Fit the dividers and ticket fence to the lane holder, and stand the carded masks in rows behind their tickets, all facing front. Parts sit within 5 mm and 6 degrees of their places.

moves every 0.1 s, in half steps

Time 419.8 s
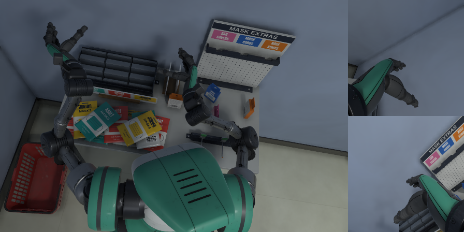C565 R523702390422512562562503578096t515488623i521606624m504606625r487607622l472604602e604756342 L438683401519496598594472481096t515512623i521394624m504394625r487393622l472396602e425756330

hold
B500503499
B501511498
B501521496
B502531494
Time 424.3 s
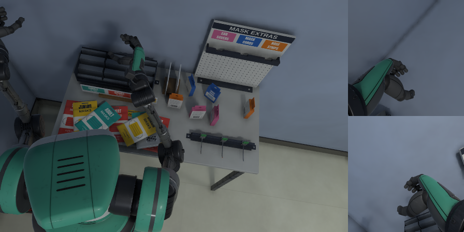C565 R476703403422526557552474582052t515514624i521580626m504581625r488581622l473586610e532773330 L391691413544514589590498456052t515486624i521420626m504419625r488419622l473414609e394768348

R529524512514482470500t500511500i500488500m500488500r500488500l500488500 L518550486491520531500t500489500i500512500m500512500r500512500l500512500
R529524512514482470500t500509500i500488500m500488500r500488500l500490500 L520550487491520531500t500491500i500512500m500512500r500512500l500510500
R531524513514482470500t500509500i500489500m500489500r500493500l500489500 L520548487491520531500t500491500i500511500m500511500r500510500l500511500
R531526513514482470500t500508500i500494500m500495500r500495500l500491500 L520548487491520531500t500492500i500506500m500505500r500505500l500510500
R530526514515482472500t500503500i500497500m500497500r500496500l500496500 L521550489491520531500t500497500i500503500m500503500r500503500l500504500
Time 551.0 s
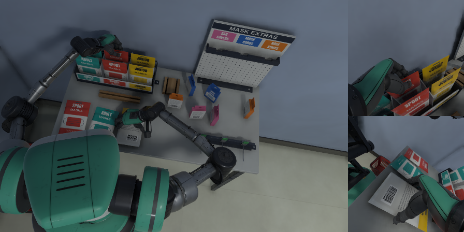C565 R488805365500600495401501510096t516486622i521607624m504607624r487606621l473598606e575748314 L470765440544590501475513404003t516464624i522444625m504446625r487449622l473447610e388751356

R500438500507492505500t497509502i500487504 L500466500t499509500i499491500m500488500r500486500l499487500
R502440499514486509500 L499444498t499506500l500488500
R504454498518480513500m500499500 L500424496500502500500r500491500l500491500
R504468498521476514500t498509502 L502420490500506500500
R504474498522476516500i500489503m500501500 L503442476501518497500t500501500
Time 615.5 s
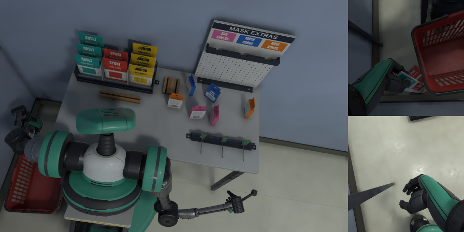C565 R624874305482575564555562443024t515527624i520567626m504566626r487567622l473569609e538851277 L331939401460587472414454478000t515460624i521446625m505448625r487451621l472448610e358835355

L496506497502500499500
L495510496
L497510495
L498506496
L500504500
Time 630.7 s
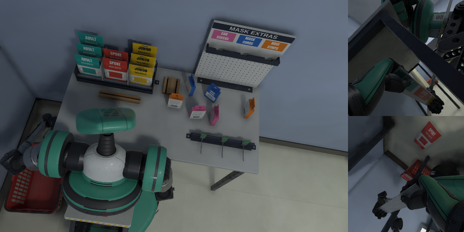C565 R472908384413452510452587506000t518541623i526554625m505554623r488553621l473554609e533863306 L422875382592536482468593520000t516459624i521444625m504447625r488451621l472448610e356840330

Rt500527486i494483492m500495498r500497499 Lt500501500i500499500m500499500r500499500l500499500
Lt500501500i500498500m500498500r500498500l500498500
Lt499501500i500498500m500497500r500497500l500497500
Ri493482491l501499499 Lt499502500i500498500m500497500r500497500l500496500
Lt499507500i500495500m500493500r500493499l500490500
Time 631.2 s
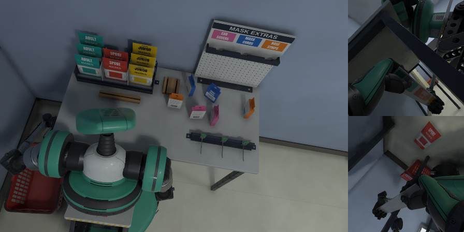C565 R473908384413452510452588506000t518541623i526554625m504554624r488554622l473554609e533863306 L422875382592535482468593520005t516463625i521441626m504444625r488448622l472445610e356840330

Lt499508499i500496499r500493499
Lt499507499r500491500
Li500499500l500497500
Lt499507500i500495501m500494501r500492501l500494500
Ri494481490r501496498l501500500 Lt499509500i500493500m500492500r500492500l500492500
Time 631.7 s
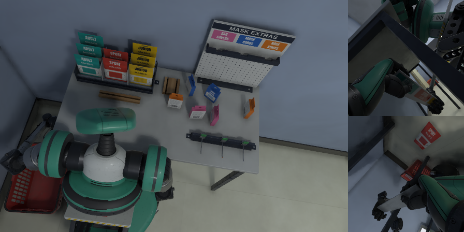C565 R473908384413452510452588506000t518541623i526554625m504554624r488554622l474554609e533863306 L422875382592535482468593520021t515473624i521436625m504437625r488437621l472434610e356840330

Lt499509500
Rl499500500 Lt500502500i500497500m500497500
R508504498i500483492r500498499 L491492500t500497500
R521514496 L474482502
R534524496499502498500 L460472505t500497501
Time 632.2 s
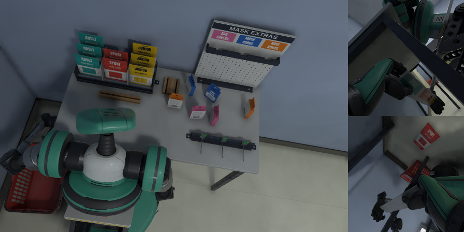C565 R475910384413452510452588506000t514542622i516555624m504554624r488552621l473554609e534863306 L419874382592535482468593520032t515478624i521430625m504430625r488431621l472428610e355839330

R539532498497502495500 L454466506
R537536501496506488500 L450470503498498505500
R528538506494510483500 L447478502498496514500e477466485
R520538508491514478500 L454490501498492523500e478466480
R514534511490516476500 L467506501499490530500e482468478
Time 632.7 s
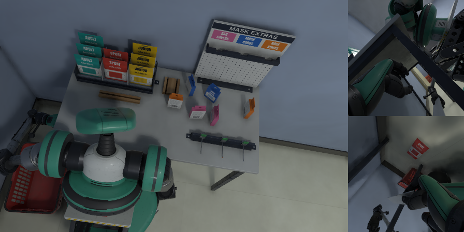C565 R483920385409464519464593505000t514541623i516555624m504554624r488552621l473554609e536863306 L406868383588544485458589518031t515476625i521430625m504430625r488431621l472428610e349831327

R512534510489516474500 L475518499499490532500e487476475
R512536510489514474500 L478520500498490535500e489478474
R512536510490514476500 L478522500498488535500e487470475
R512534510490514476500m500496498r500499500 L479520499498488535500
R512534510489514474500 L479520498498490535500
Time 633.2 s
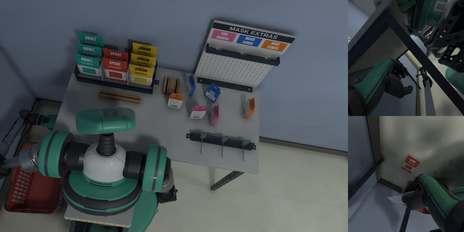C565 R486931389407488534487599499000t514541623i517555624m504554624r488552621l473554609e537862303 L399874384571570492431571511031t515476625i521430625m504431625r488431621l472428610e346823320

R514534509489516474500 L479522499498490535500
R513534511490516476500 L478522500500488534500
R510534511490514476500 L479522499500488534500
R511534512490514476500 L479522499498488535500
R511534512490516476500 L480522501499488537500e494476485
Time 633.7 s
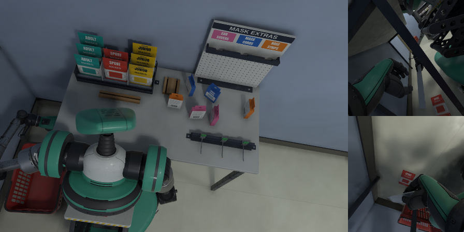C565 R489942392412514546510599489000t514541623i517555624m504555624r488553621l473554609e537862302 L393881384545589496411545501031t515476625i521430625m504431625r488431621l472428610e344817315

R510534511490516476500 L479522499499490537500e494474488
R508534512490514476500 L479522499498490535500e495476489
R508530512490514476500i503482492m500496499r500499500e484504513 L480522501500488534500e497480490
R507528510492512480500e494504514 L482524500500488534500
R505520506495508487500e500502513 L482524500498488535500
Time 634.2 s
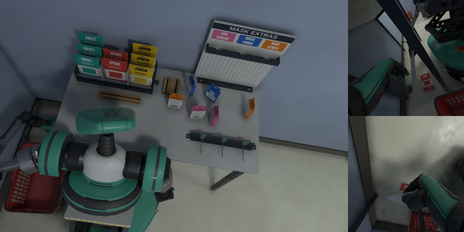C565 R492952395424536554529593478000t514541623i517555624m504555624r487553621l473554609e533863305 L386888384514599497401514491031t515476625i521430625m504431625r488431621l472428610e343810312

R502508504497504495500e501500506 L480524501498490535500
L479528495500490534500
L479534486500488534500
L481544467499490532500
Rt505527486i503481491 L483558446500492527500
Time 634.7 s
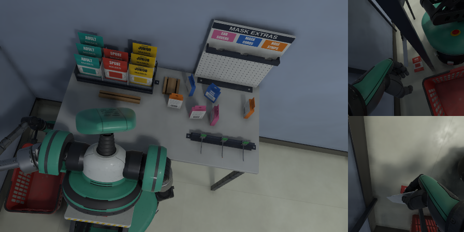C565 R493953396426539555531592477000t514541623i517555624m504555624r487553621l473554609e533863306 L379898380483598495403482481031t515476625i521430625m504431625r488431621l472428610e342806312

L488566428500494518500e506490472
L491564417
Rt503527486i499483492 L494562413
L496562414501500502500
L498556422
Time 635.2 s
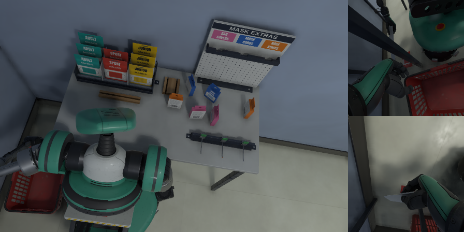C565 R493953396426539555531592477000t516541623i523554624m504555624r487554622l473554609e533863306 L377915359475597494406474479031t515476625i521430625m504431625r488431621l472428610e345805303

Ri497484493r500497499 L498544436
L498528456
L499512480
Ri499482492 L500502496
hold
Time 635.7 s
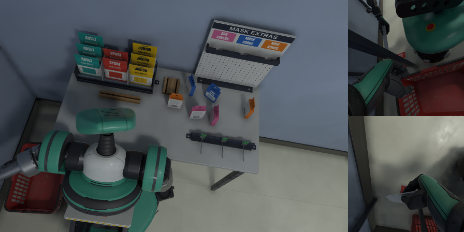C565 R493953396426539555531592477000t516541623i518555625m503555624r487553622l473554609e533863306 L376922349474597495406474479031t515476625i521430625m504431625r488431621l472428610e346805299

hold
Rt503527487i503480491 B495500500
B483500500
B470500500
Ri499484492r501497499 B464500500
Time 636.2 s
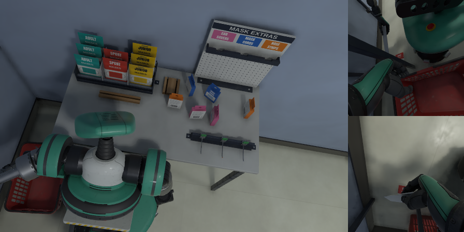C565 R492953389426539555531592476000t516541623i522554625m504555624r487554622l473554609e532863299 L376922342474597494406474479031t515476625i521430625m504431625r488431621l472428610e345805292

B469500500
Rt501528486i497486493 B483500500
hold
hold
Rt502527486i497484493r500496498
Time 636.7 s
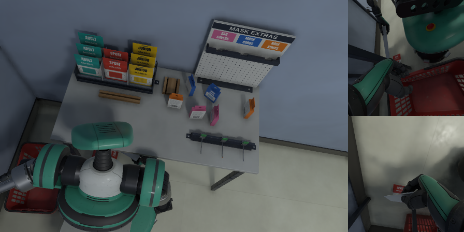C565 R491954381426539555531592476000t516541623i522555624m503555624r487554622l473554609e531863291 L375922334474597494406474479031t515476625i521430625m504431625r488431621l472428610e344805284

hold
hold
Ri500482491r501498499
hold
hold
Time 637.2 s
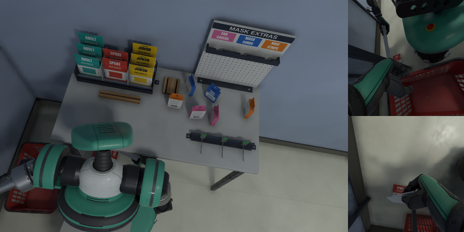C565 R491953381426539555531592477000t515541623i520555624m503555624r487553621l473554609e531863291 L375922334474597494406474479031t515476625i521430625m504431625r488431621l472428610e344805284

R499504516503496496500
R500508531505490493500
R500508543506488490500e509504547
R500510543506488490500e514500554
R501510542506488490500e507500553
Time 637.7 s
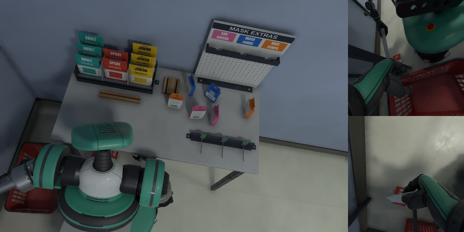C565 R491956389425542551539591483000t515541623i520555624m503555624r487553622l473554609e532864300 L375922334474597494406474479031t515476625i521430625m504431625r488431621l472428610e344805284

R501512538504488491500
R499518530504490494500
R499522521503494496500
R500522509
R501518502
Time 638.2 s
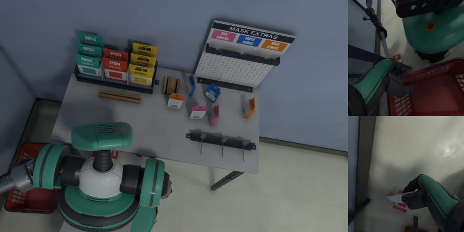C565 R491961396423544547545589489000t515541623i520555624m503555624r487553622l473554609e530864311 L375922334474597494406474479031t515476625i521430625m504431625r488431621l472428610e344805284

R500518500
R500516500
R500510500
hold
R501498502502500499500
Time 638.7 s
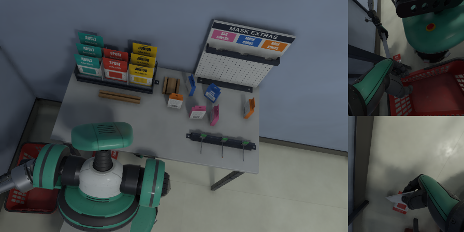C565 R491965396424544547545589489000t515541623i520555624m503555624r487553622l473554609e528864314 L375922334474597494406474479031t515476625i521430625m504431625r488431621l472428610e344805284

hold
R500498500500500500500
R501498497
R499498489
R498498479
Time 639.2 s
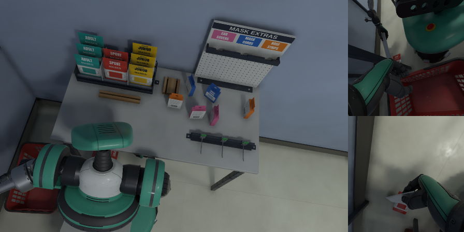C565 R491964395424545547545589490000t515541623i520555624m503555624r487553622l473554609e529864313 L375922334474597494406474479031t515476625i521430625m504431625r488431621l472428610e344805284

R497500472
R499500471
R500498469
R500498469
R500500469
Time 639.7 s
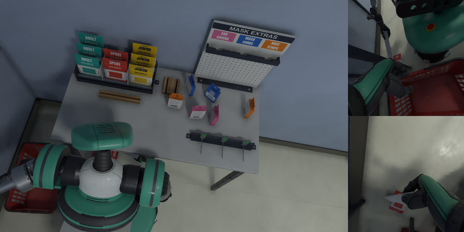C565 R491964387424545547545588489000t514541623i520555624m503555624r487553622l473554609e530864305 L375922334474597494406474479031t515476625i521430625m504431625r488431621l472428610e344805284

R500500469t505527486i500483492r500498499
R500498469
R501498470
R501498470
R500498473e512496480
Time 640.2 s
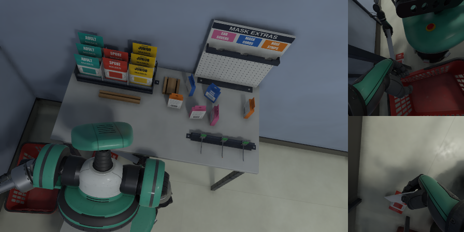C565 R491964379424545547545589489000t515541623i521555624m504555624r487554622l473554609e531864297 L375922334474597494406474479031t515476625i521430625m504431625r488431621l472428610e344805284

R500500482e511498490
R499500494
hold
hold
R492496506
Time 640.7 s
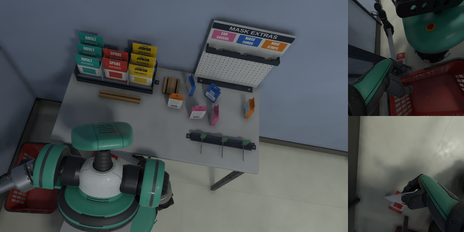C565 R490964377424545547545589489000t515541623i521555624m504555624r487554622l473554609e533864296 L375922334474597495406474479031t515476625i521430625m504431625r488431621l472428610e344805284

R486496512
R480496508
R478498500
R482498487
R491500478
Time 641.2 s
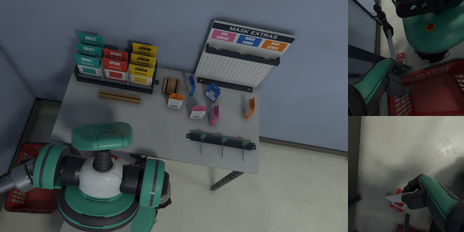C565 R486964377424545547545589489000t515541623i521555624m504555624r487554622l473554609e529864296 L375922334474597494406474479031t515476625i521430625m504431625r488431621l472428610e344805284

R496500471i499484493m501495497r500498500
R498500470
R501500470
R501498470i496485493r501496498
R499498471
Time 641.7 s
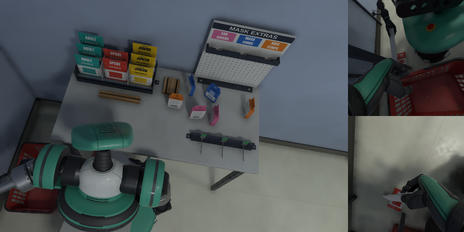C565 R485964369424545547545589489000t517541623i525554624m504555624r487555623l473554609e530863289 L375922334474597494406474479031t515476625i521430625m504431625r488431621l472428610e344805284

R500500473
R499498485
hold
hold
R500500500
R499500498
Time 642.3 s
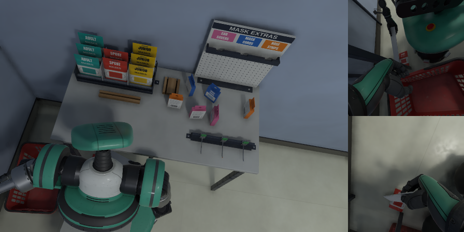C565 R485964366424545547545589489000t517541623i524555624m504555624r487554622l473554609e530863286 L375922334474597494406474479031t515476625i521430625m504431625r488431621l472428610e344805284

R501500488
R501500479t502527486i495484492m500495498
R501500475
R501498475
R502498477i503482492r500499500
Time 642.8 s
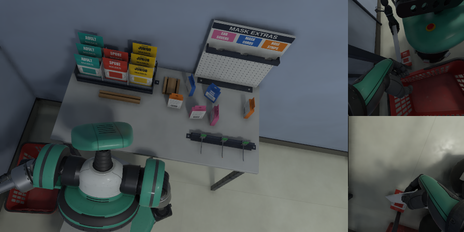C565 R485964360424545547545589489000t515542623i516555624m504554624r487552621l473554609e530862283 L375922334474597494406474479031t515476625i521430625m504431625r488431621l472428610e344805284

R502500481
R500500491
hold
R499498498
hold
